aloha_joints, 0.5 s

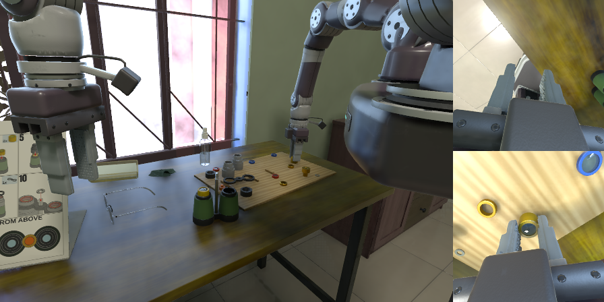R joints 48 69 9 87 0 15 -82, 336 -496 33, 0 0 -100, 56 -83 -1, 26. L joints 14 32 23 90 0 35 0, 466 291 226, 0 0 -100, 25 -97 0, 36. Torso joints 783. Base. Camera 133 481 382, 44 -84 -33, -88 -47 3
[0.253, 0.558, 0.406, 1.570, 0.007, 0.609, -0.001, 0.38, 0.839, 1.204, 0.165, 1.517, -0.001, 0.260, -1.433, 0.28, 0.783, 0.000, 0.000, 0.000]

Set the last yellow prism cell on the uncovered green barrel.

[0.253, 0.559, 0.406, 1.569, 0.007, 0.609, -0.002, 0.38, 0.802, 1.104, 0.188, 1.616, -0.001, 0.238, -1.396, 0.01, 0.783, 0.000, 0.000, 0.000]
